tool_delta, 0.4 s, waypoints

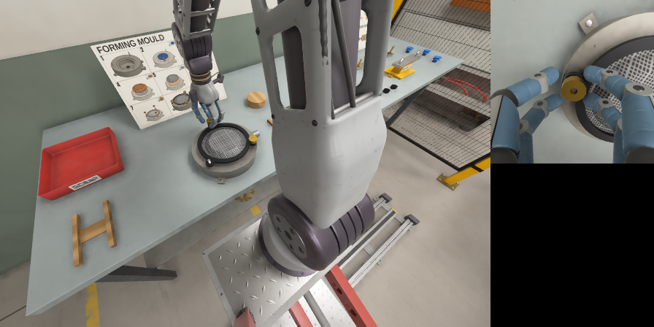R -131 406 485, 0 100 0, 81 0 -58, 27, tips 18 -22 147, 18 21 147, -18 21 147, -18 -21 147. Base. Camera 490, 0 82 57, 100 0 0

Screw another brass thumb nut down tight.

R499498499500500500502t500500500i500502500m500501500r500498500 B500500500
